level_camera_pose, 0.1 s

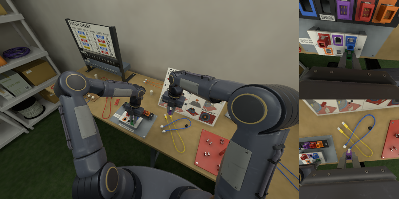R 123 525 394, -4 100 -8, 88 -1 -47, 16. L -111 639 396, -17 93 -32, 88 0 -47, 16. Base. Camera 691, 0 73 68, 100 0 0
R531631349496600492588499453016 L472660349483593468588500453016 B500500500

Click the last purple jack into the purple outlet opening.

R531631349496600492588499453000 L472660349483593468588500453031
